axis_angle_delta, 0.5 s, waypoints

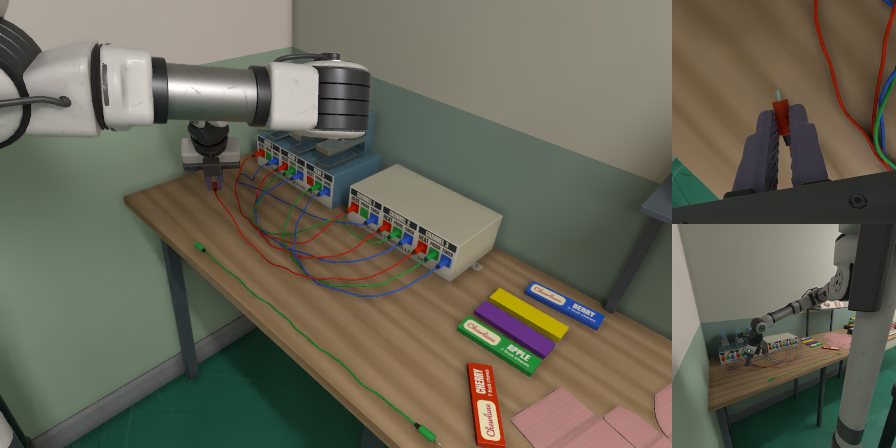R 633 248 81, 19 30 -94, 83 -56 0, 10. Base. Camera 152 -550 631, 61 55 -58, 70 -71 6

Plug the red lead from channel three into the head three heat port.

position: 10.4 -4.7 0.5; rotation: 0.00 0.00 -1.00 34.8; gripper: 0.0
